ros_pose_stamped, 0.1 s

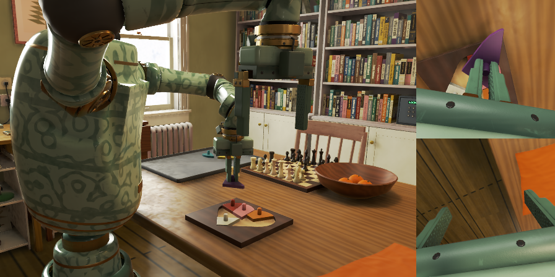R 444 -367 329, 0 -1 -100, 87 50 -1, 110. L 414 99 93, -1 1 -100, 98 18 0, 10. Base. Camera 337 -933 420, 0 98 -20, 100 0 1
right_pose: {position: {x: 0.4437, y: -0.3666, z: 0.3286}, orientation: {x: 0.499, y: 0.866, z: -0.004, w: 0.001}}
right_gripper: {position: 0.1100}
left_pose: {position: {x: 0.4144, y: 0.0993, z: 0.0932}, orientation: {x: -0.640, y: -0.768, z: 0.000, w: 0.004}}
left_gripper: {position: 0.0101}
base: {forward: 0.0000, left: 0.0000, turn_left: 0.000}

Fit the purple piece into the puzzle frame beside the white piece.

right_pose: {position: {x: 0.4435, y: -0.3665, z: 0.3287}, orientation: {x: 0.499, y: 0.866, z: -0.004, w: 0.000}}
left_pose: {position: {x: 0.4035, y: 0.0499, z: 0.0848}, orientation: {x: -0.616, y: -0.788, z: 0.000, w: 0.004}}
left_gripper: {position: 0.0001}
base: {forward: -0.0001, left: 0.0000, turn_left: 0.000}
